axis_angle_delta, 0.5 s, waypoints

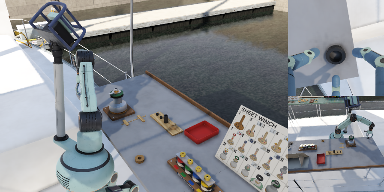R 292 467 42, 0 0 -100, -40 92 0, 72, tips 0 -44 146, 38 22 146, -39 22 147. Base. Camera -743 -1010 941, 67 56 -49, 62 -78 -5

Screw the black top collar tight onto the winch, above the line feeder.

position: 0.0 0.0 -2.6; rotation: 0.85 0.23 -0.48 0.1; gripper: 5.3; thumb: 0.0 1.1 -0.1; index: -1.1 -0.7 -0.2; middle: 1.2 -0.7 -0.2
base: 0.0 0.0 0.0
